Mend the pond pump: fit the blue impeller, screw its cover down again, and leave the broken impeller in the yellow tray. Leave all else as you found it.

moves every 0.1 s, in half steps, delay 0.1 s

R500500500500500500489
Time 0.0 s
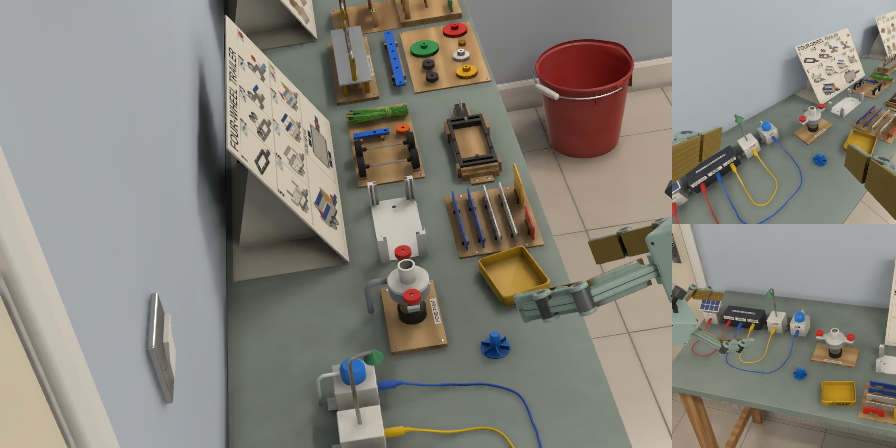C539 R537735506424551540559527576176e639581485

R488502511494512506500
R470504528482532512476
R457508537476544518500
R462506537475548520482
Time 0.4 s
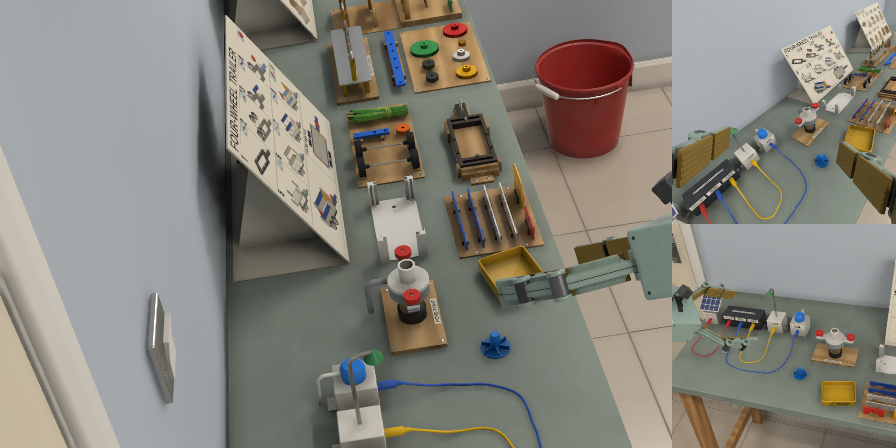C539 R530736513430550551571543555149e634585484

R464506534474550521500
R468506532473550523485
R469506530474548526500
R470504528474548526485
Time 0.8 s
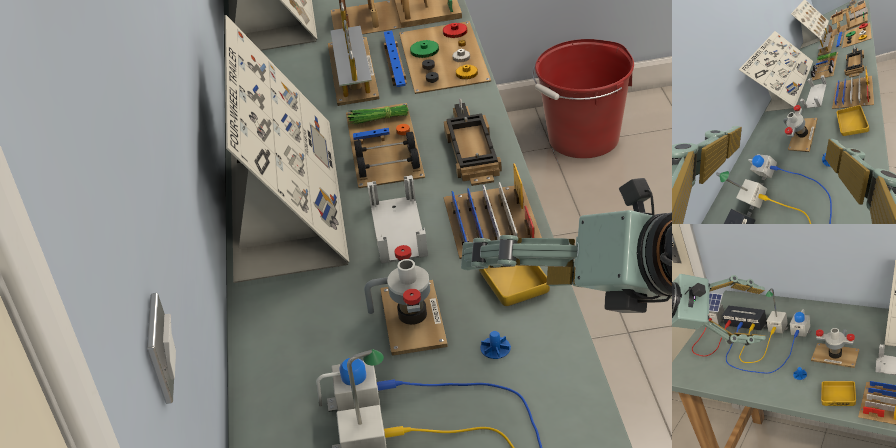C539 R523738520444551565575564515126e628591483

R472506525474548526500
R475506524474548526485
R475506524474548526500
R473506523472548525486
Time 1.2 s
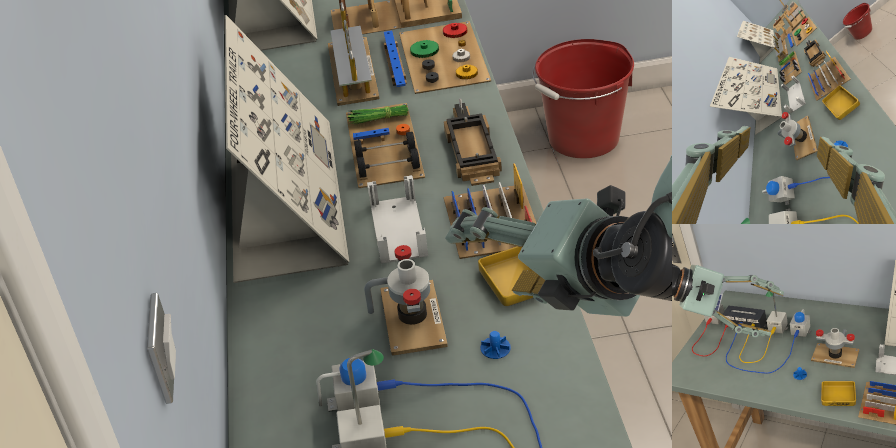C539 R518739524458556572562575478105e621597484

R476506523472546525500
R476506523472546525487
R476506523472546525500
R476508523472546525487
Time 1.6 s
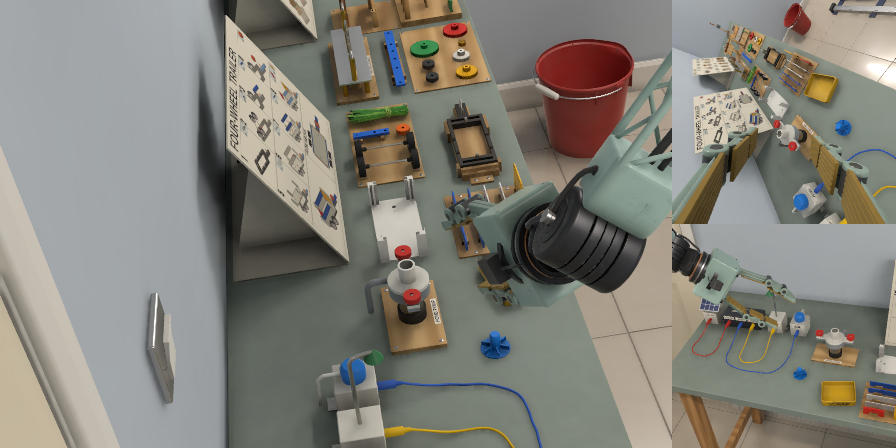C539 R512741530475566571527575439080e616602489

R477508521473546523500
R477506521473546523487
R477508521473544523500
R477508521471544522488
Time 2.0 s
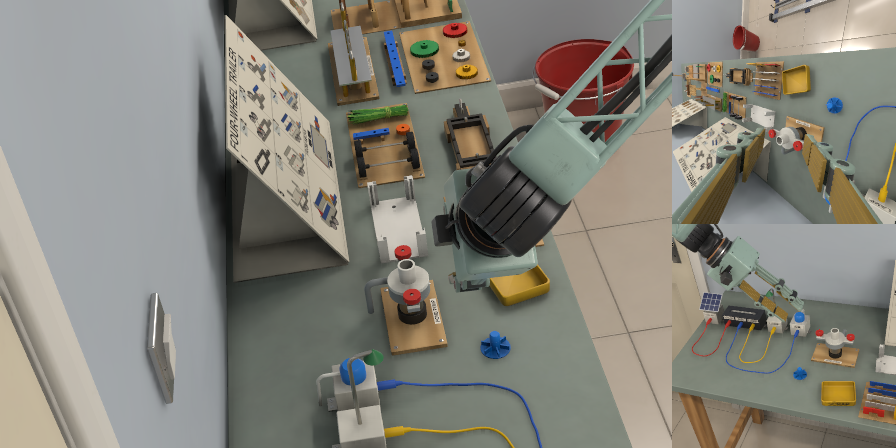C539 R507742534486576564494564423061e611606496

R477508521471546519500
R476510523471546519491
R476512523471546519500
R477512521472546518500
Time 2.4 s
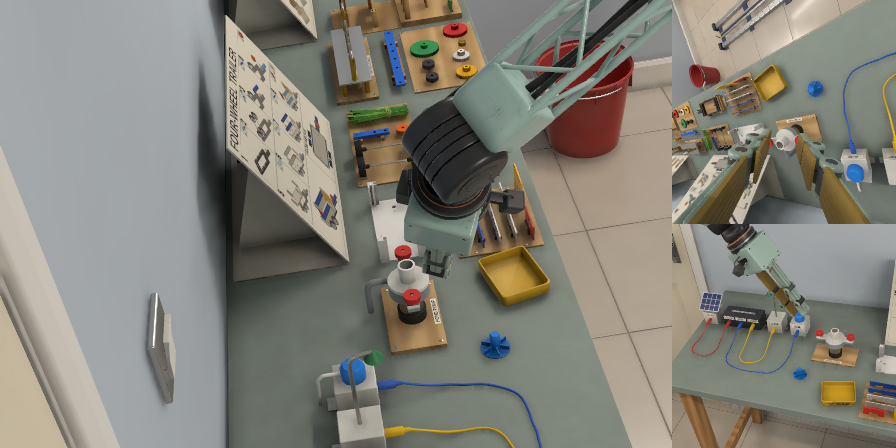C539 R502744538496587550456543421043e607610506

R476512523471544515500
R476514523471544515500
R475516524471546515500
R473518523470546514500
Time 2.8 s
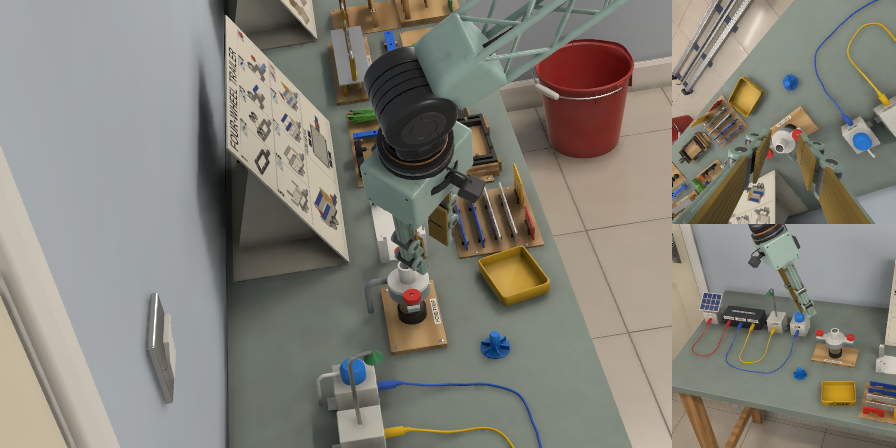C539 R497747543501595532426522436043e602616517

R473520523469544511500
R474524526469544511500
R476530523473538509500
R484526518477530506500
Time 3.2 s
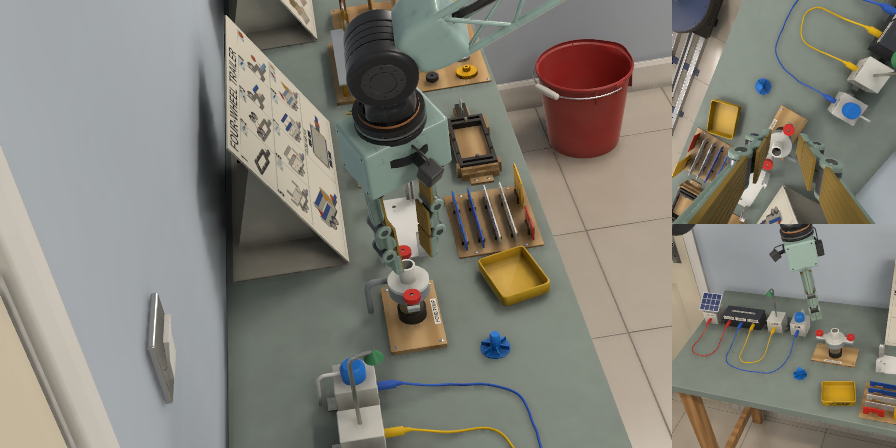C539 R491752548501599511408506462043e598623530

R489522510483522504500
R492516509489514502500
R495512504493510503500
R498510503495506504500
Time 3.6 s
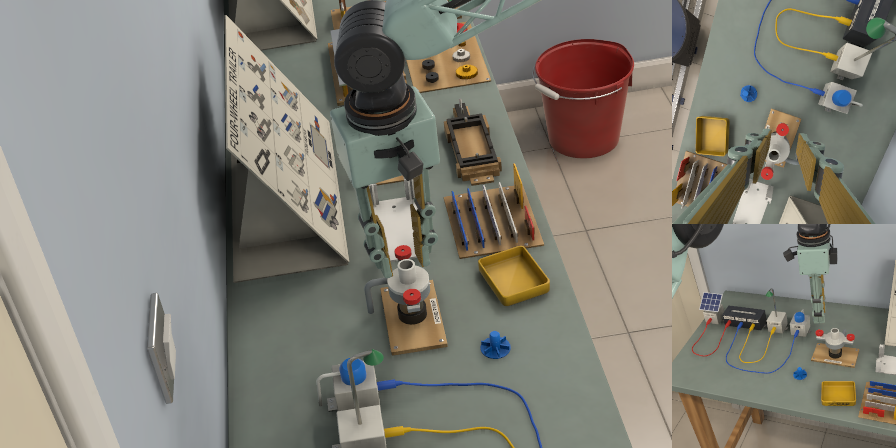C539 R489756550501600502403501474043e596627535

R501506503496502502500
R501502503
hold
hold
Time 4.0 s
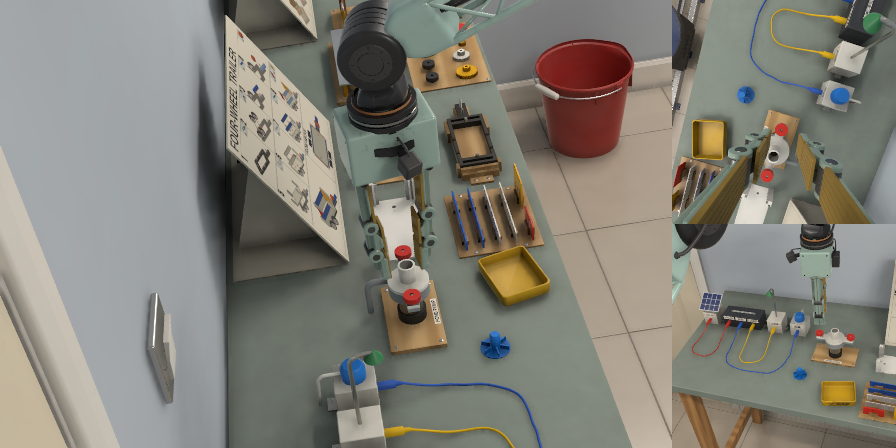C539 R489757550500600500403500475043e597626536

hold
R501522498500502500491
R504544498
R507556497
R507550497
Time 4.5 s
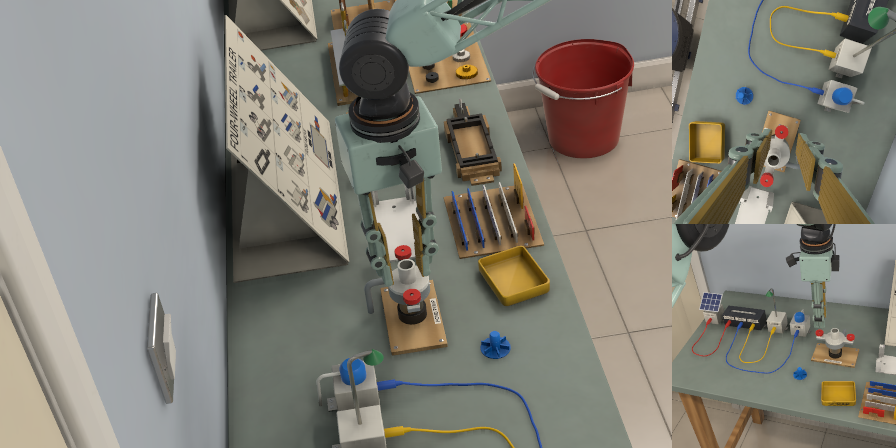C539 R489765550500600500403500476034e595629536

R505536496
R504528498
R503512499
hold
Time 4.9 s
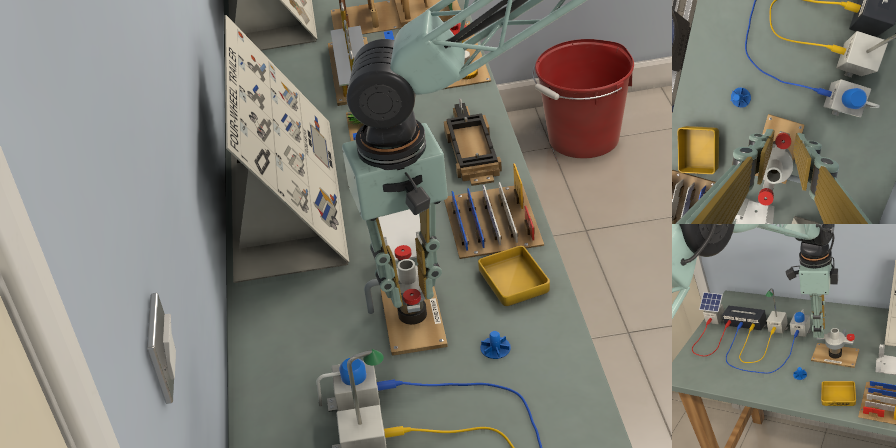C539 R490771549500600500403500476034e594631536

hold
R500498500500500500466
hold
hold
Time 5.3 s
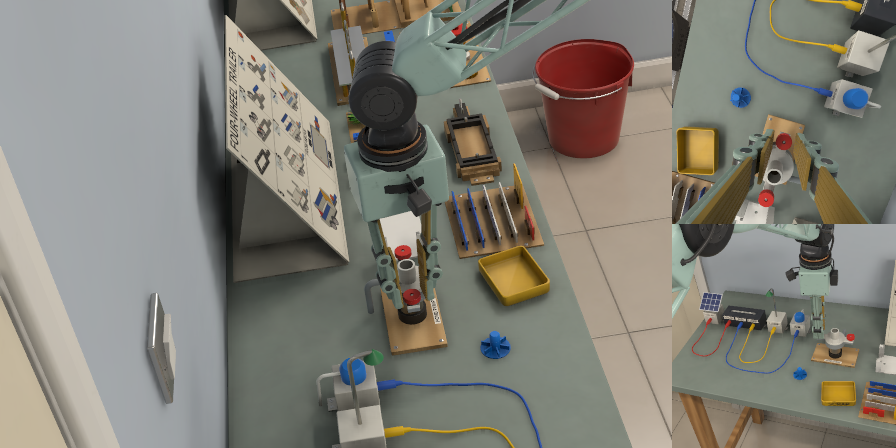C539 R490771549500600500403500476032e594631536

hold
hold
hold
R500500500500494500500
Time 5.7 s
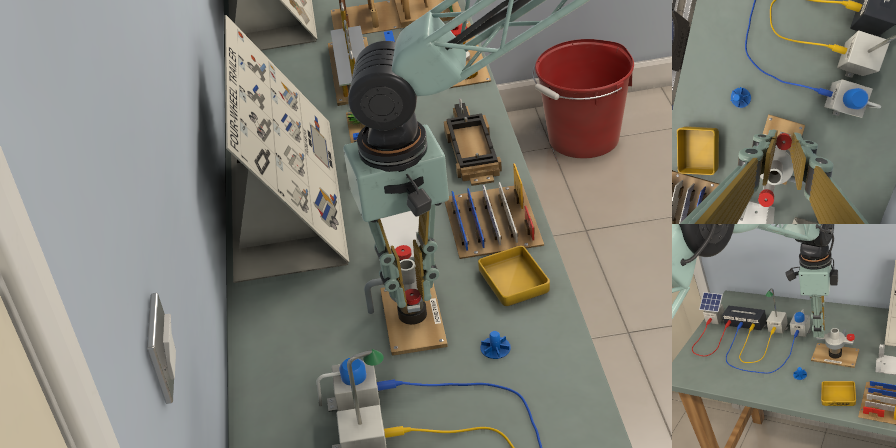C539 R490771549500600500403500476024e594631536

R500500500500466500500
R500500500500434500500
R500500500500422500500
R500500500500422500500
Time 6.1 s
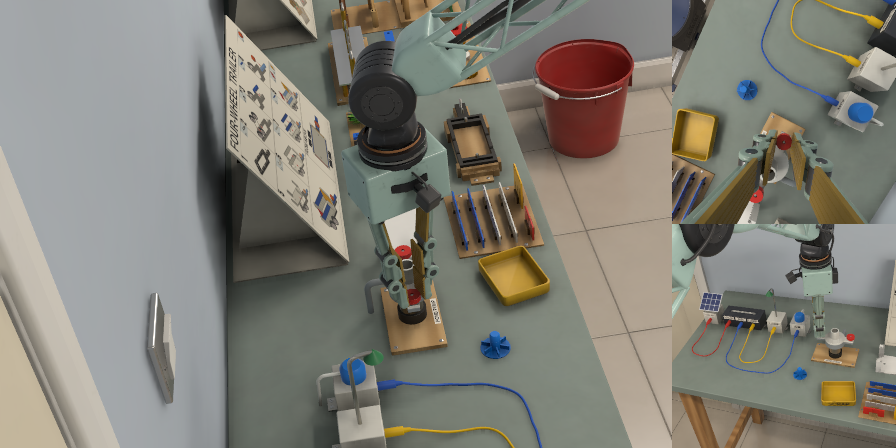C539 R490771549500600500421500439024e594631536

R500500500500422500500
R500500500500422500500
R500498500500422500500
R500498500500422500500
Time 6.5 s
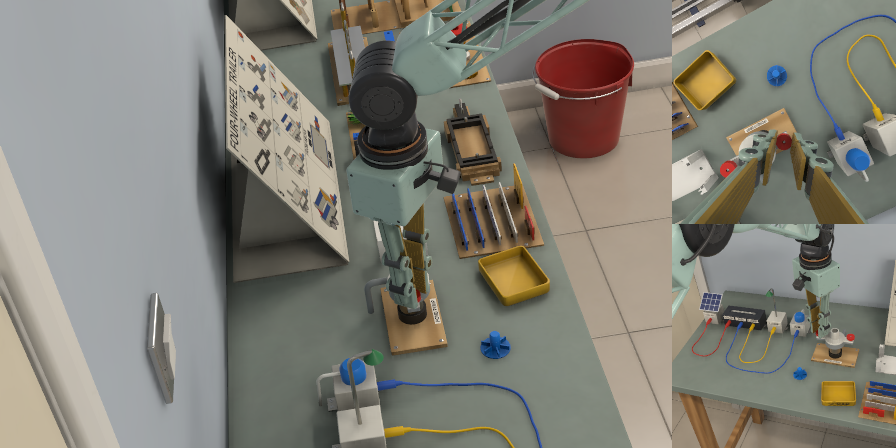C539 R490771549500600500464500407024e594631536

R500498500500422500500
R500498500500420500500
R500498500500420500500
R498498499500422500500
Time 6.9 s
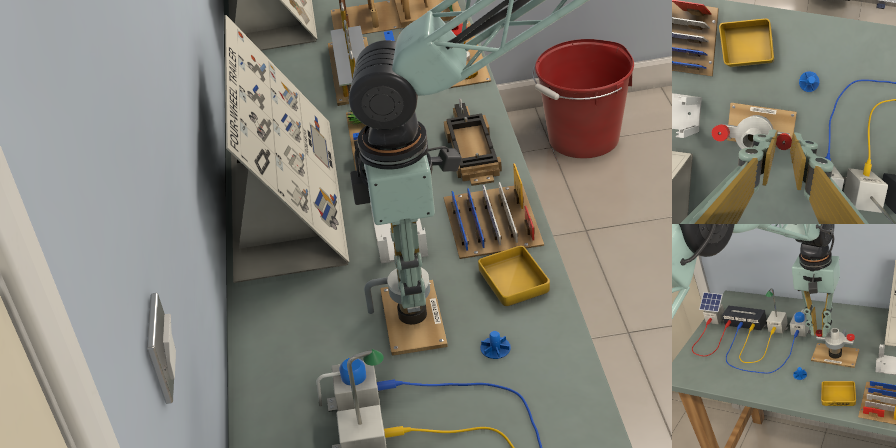C539 R490771549500600500532500405024e594631536

R498496499500422500500
R498496499500422500500
R500496500500422500500
R500496500500422500500
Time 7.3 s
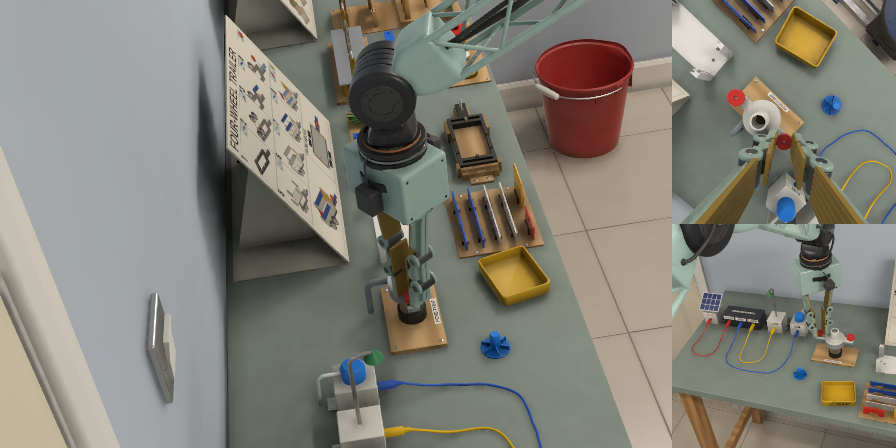C539 R490770549500600500576500435024e594631536

R500496500500422500500
R500496500500422500500
R500494500500422500500
R500494500500422500500
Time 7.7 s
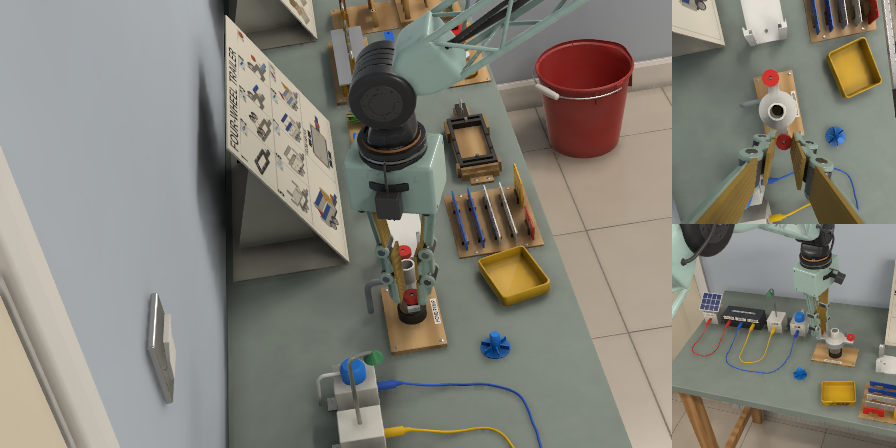C539 R490770549500600500600500490024e594631536

R500494500500422500500
R500494500500420500500
R500494500500420500500
R500494500500422500500
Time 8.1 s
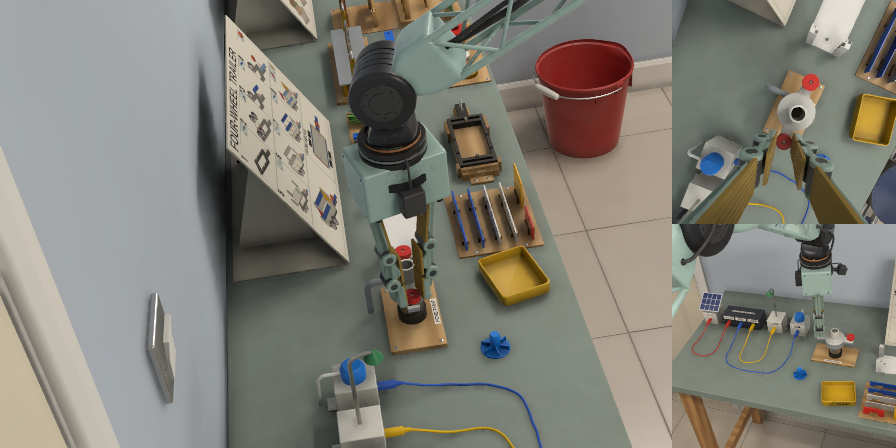C539 R490770549500600500587500550024e594631536

R500494500500422500500
R500492500500422500500
R500492500500428500500
R500492500500456500500
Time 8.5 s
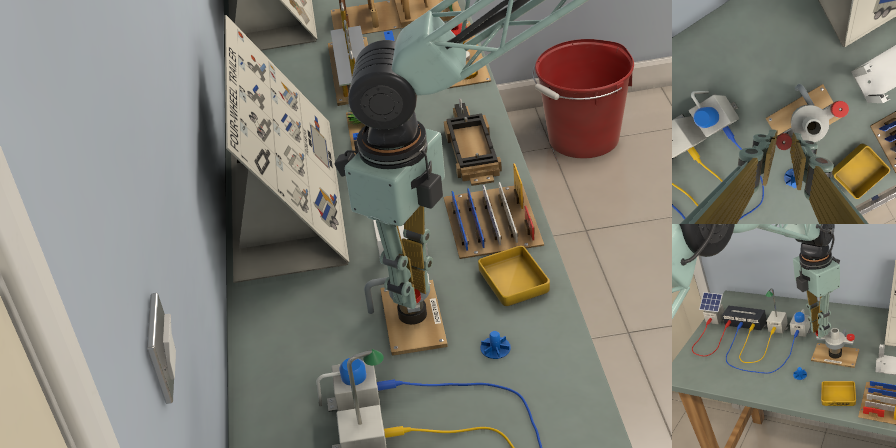C539 R490770549500600500543500590024e594631536

R500492500500486500500
hold
hold
R500492500500500500510
R500492500500500500505
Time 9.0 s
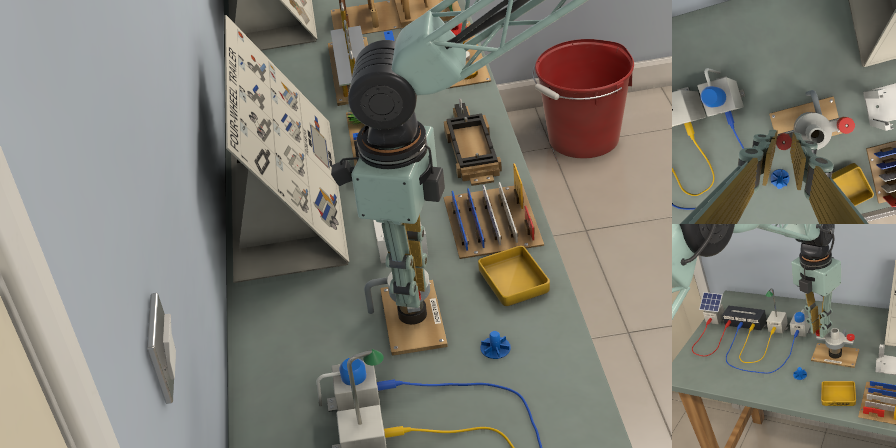C539 R490770549500600500531500595024e594631536

hold
hold
R503506499500518500500
R503504499500552500500
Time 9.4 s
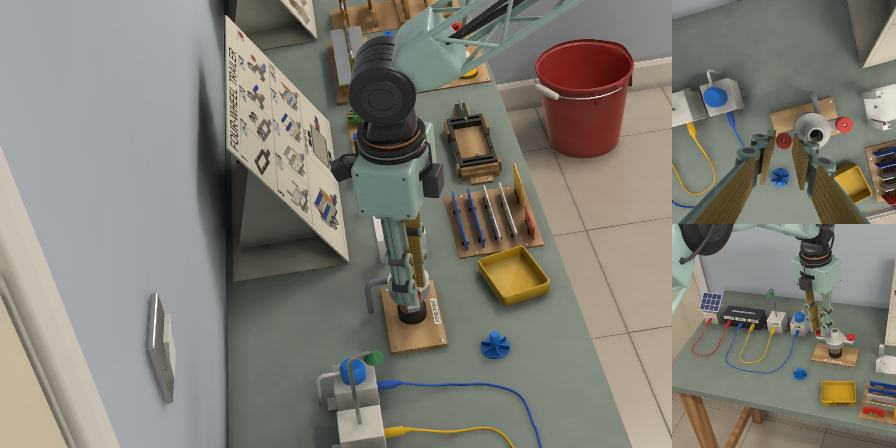C539 R490769549500600500533500594029e595630536

R500500500500574500500
R500502500500578500500
R500502500500578500500
R500500500500580500500
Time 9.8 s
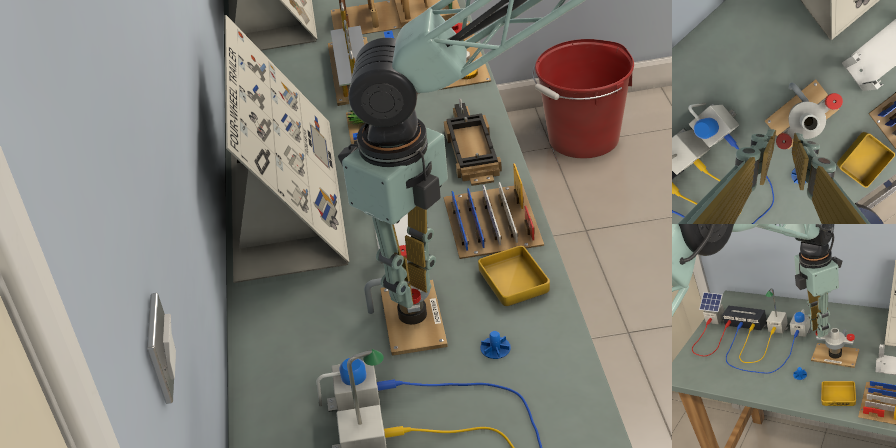C539 R490770549500600500577500563029e594630536

R500500500498580499500
R500500500500578500500
R500502500500578500500
R501500498500580500500
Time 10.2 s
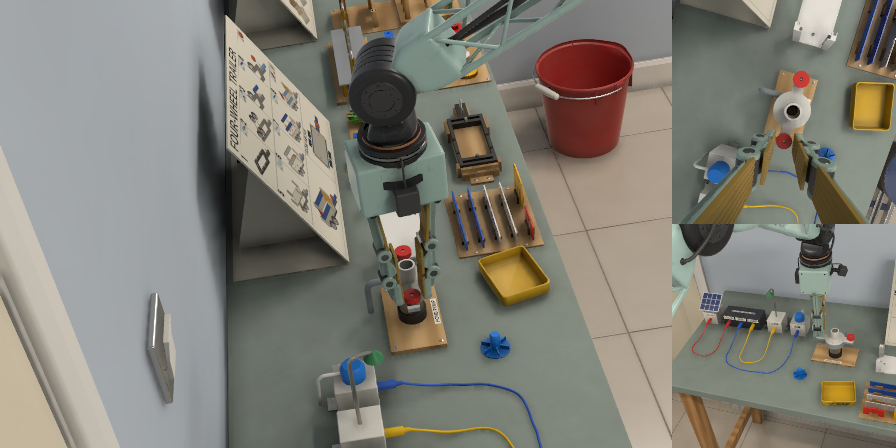C539 R490770549500600500600500506029e594631536

R500500500500580500500
R500500500500578500500
R500502500500578500500
R500500500500578500500
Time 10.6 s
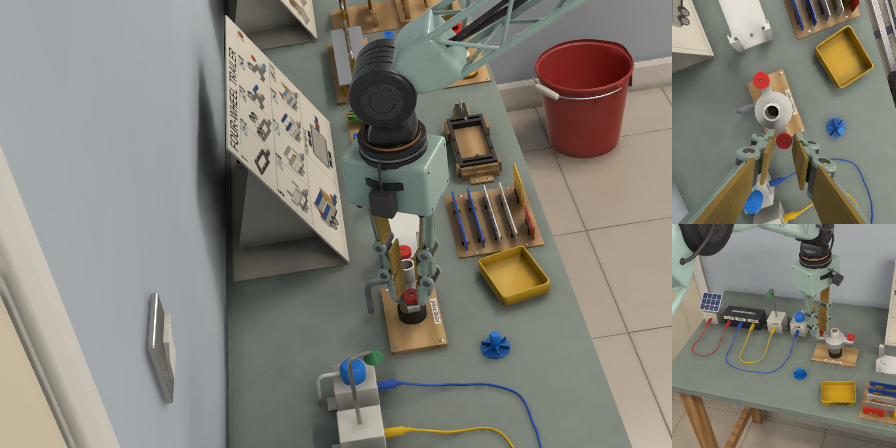C539 R490770549500600500580500441029e594631536

R500500500500578500500
R500500500500580500500
R500500500500580500500
R500502500500578500500
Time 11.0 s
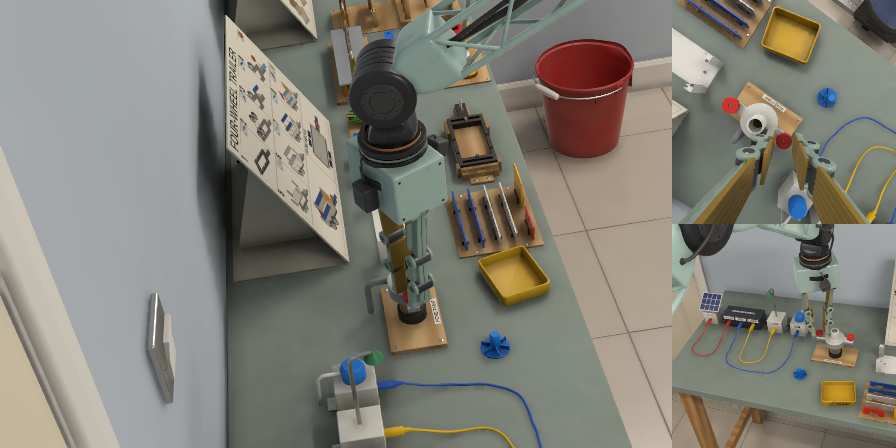C539 R490770549500600500531500405029e594631536

R500500500500578500500
R500500500500578500500
R500500500500578500500
R500500500500580500500
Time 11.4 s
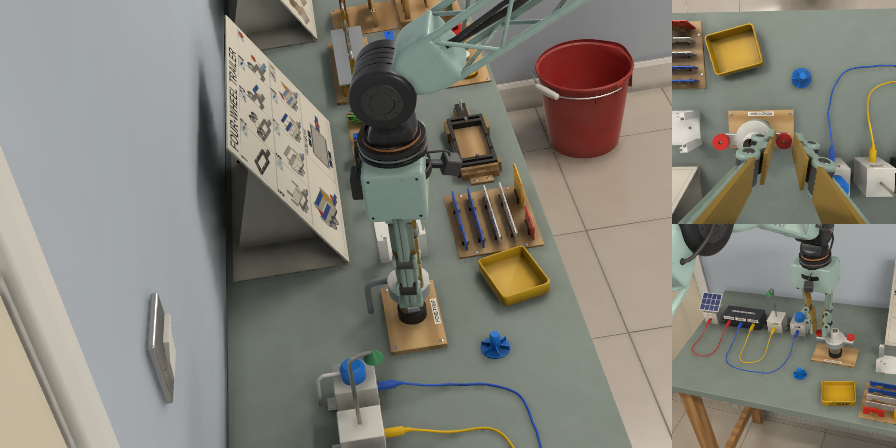C539 R490770549500600500478500402029e594631536

R500500500500580500500
R500500500500578500500
R500502500500578500500
R500502500500578500500
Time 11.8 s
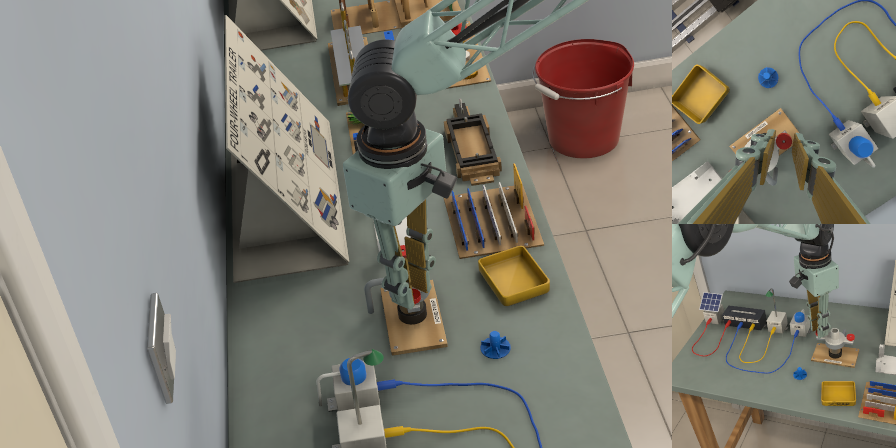C539 R490770549500600500420500440029e594631536

R500500500499578502500
R500500500499578502500
R500500500500580500500
R500502500500580500500
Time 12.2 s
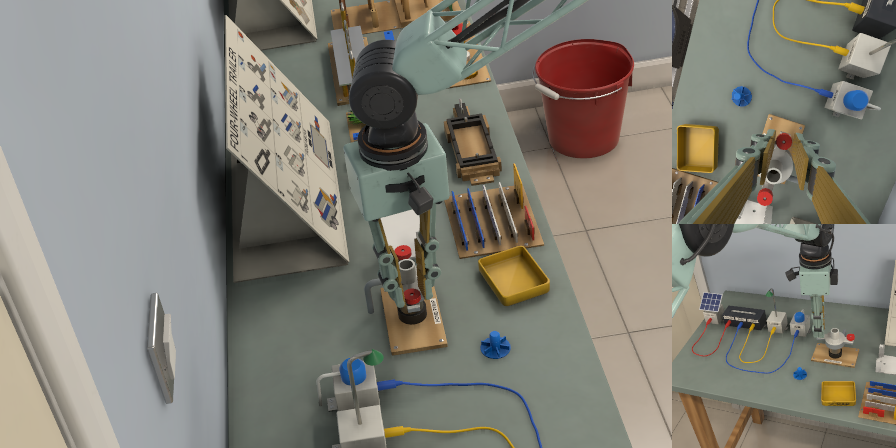C539 R490770549500600500400500497029e594631536

R500500500500578500500
R500498500500578500500
R500502500500578500500
R500502500500578500500
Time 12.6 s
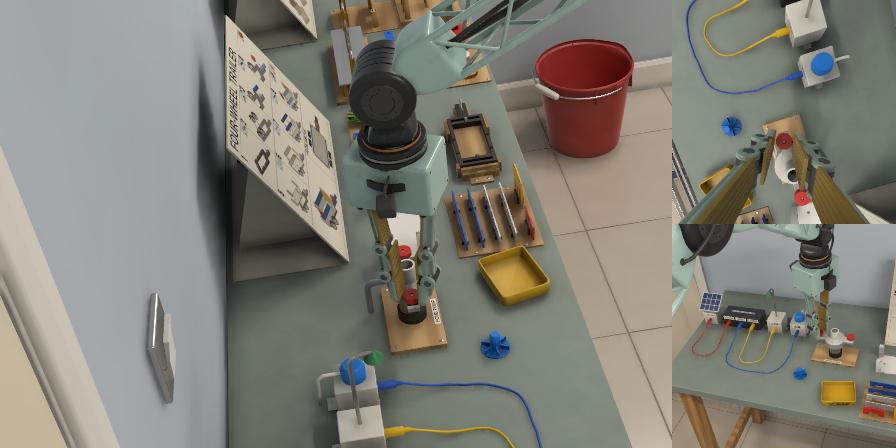C539 R490770549500600500413500549029e594631536

R500500500500578500500
R500500500500580500500
R500500500500580500500
R500500500500578500500
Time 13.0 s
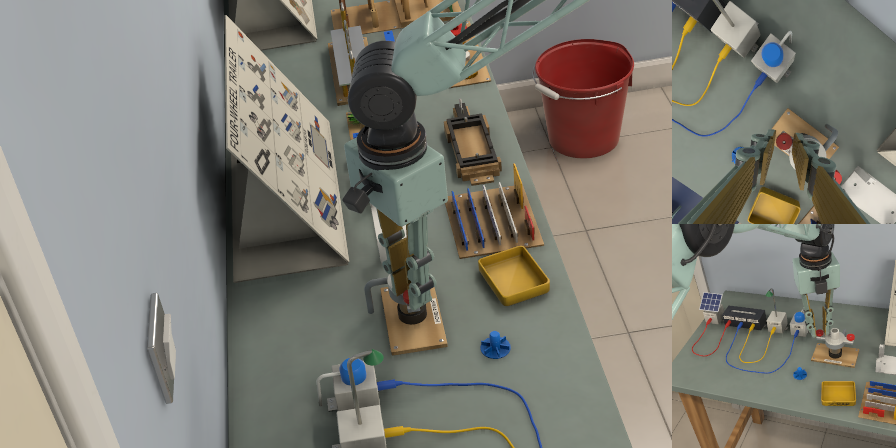C539 R490770549500600500458500591029e594631536

R500500500500554500500
R500500500500520500500
hold
R500500500500500500471
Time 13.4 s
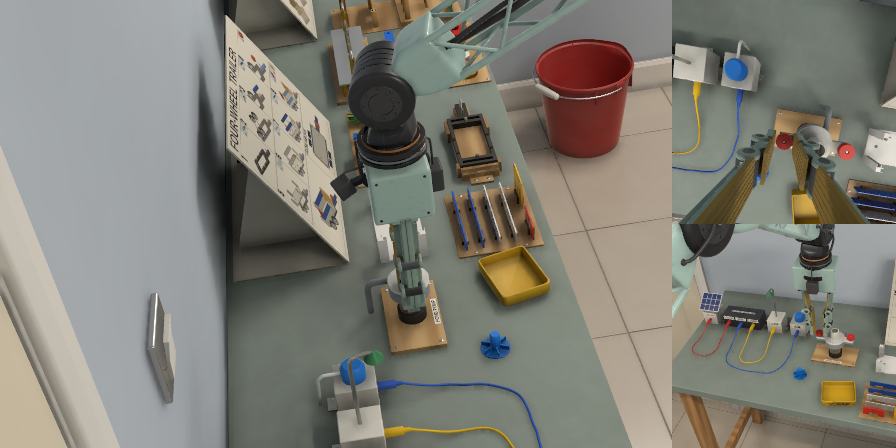C539 R490771549500600500488500599029e594631536

hold
hold
hold
R500500500500498500500
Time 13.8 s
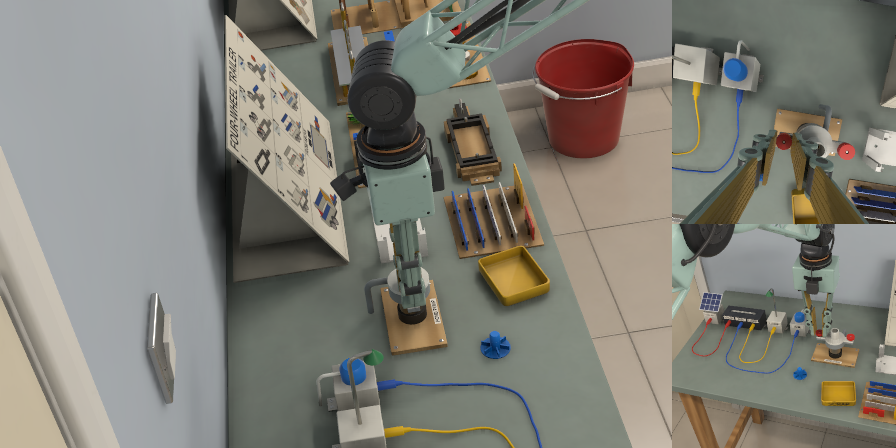C539 R490771549500600500489500599024e594631536

R500500500500474500500
R500500500500442500500
R500500500500424500500
R500498500500422500500
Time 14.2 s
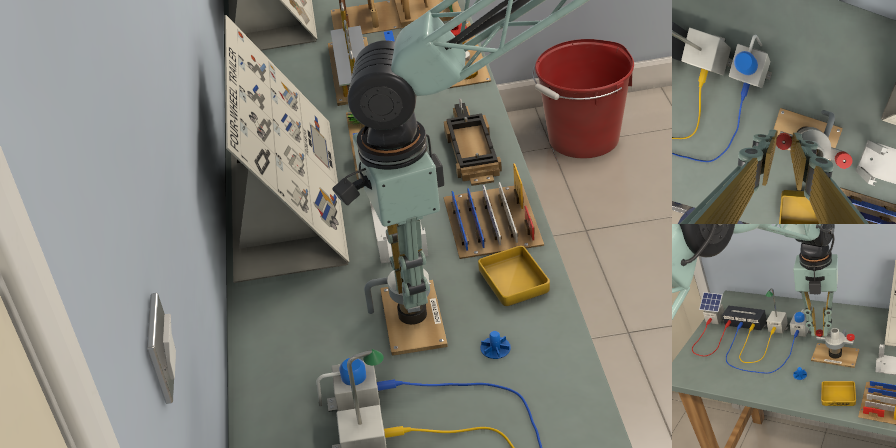C539 R490771549500600500453500588024e594631536

R500498500500422500500
R500498500500420500500
R500498500500420500500
R500498500500422500500
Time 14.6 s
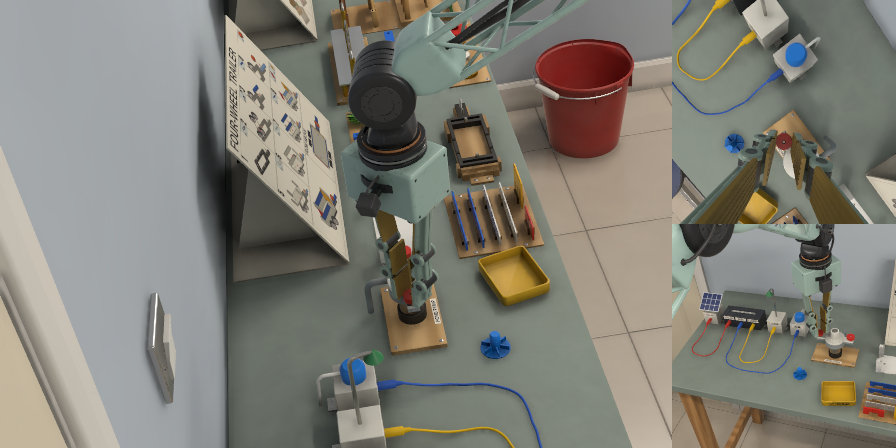C539 R490770549500600500410500544024e594631536

R500498500500422500500
R500498500500422500500
R500498500500422500500
R500498500500420500500
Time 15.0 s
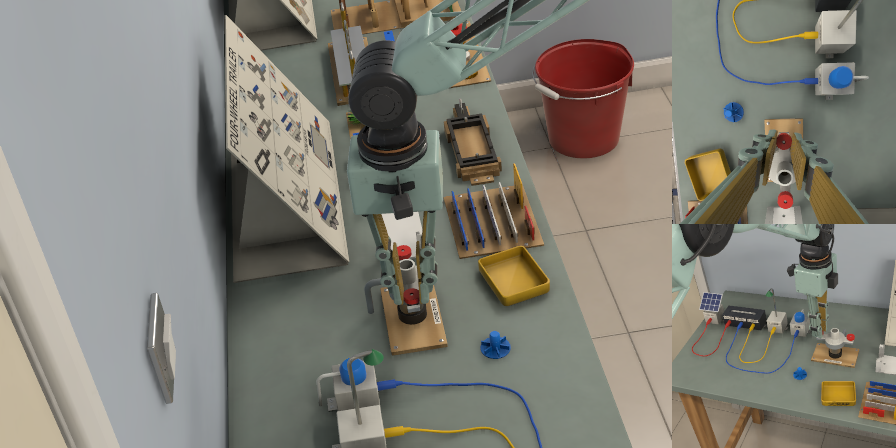C539 R490770549500600500400500492024e594631536

R500496500500420500500
R500496500500422500500
R500496500500422500500
R500496500500420500500
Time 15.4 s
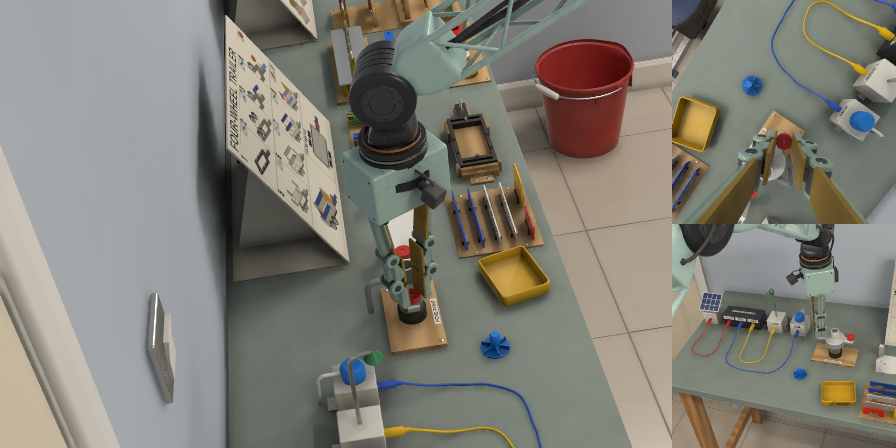C539 R490770549500600500429500430024e594631536

R500496500500420500500
R500496500500422500500
R500496500500422500500
R500496500500420500500
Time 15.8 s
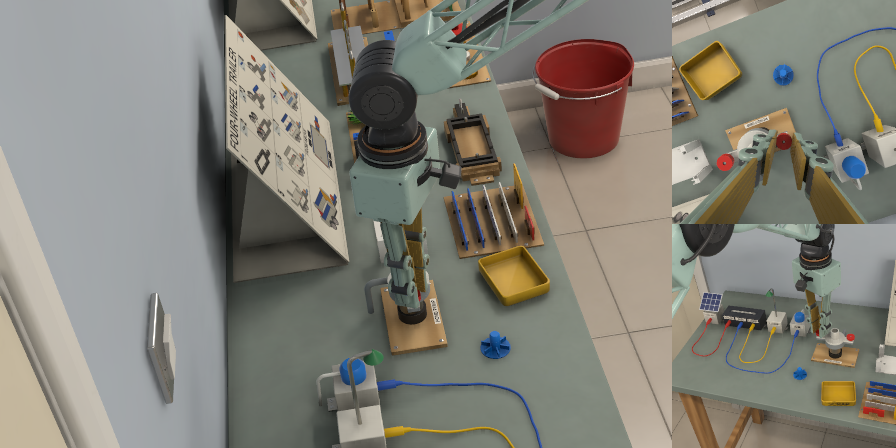C539 R490770549500600500475500403024e594631536

R500496500500420500500
R500494500500422500500
R500494500500422500500
R500494500500420500500
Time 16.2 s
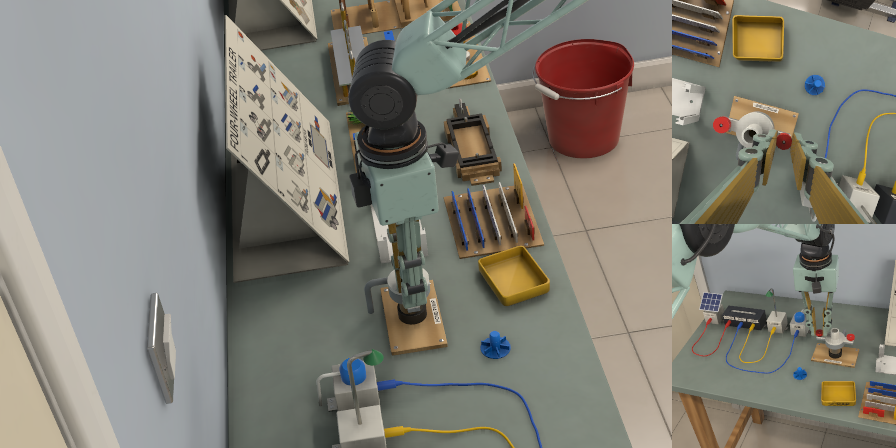C539 R490770549500600500543500410024e594631536

R500494500500420500500
R500494500500422500500
R500494500500422500500
R500494500500422500500
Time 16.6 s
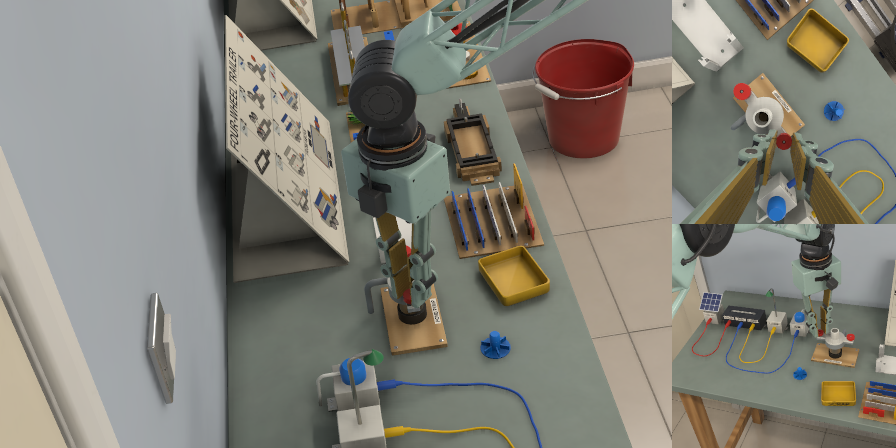C539 R490770549500600500583500445024e594631536

R500494500500420500500
R500492500500420500500
R500492500500422500500
R500492500500422500500
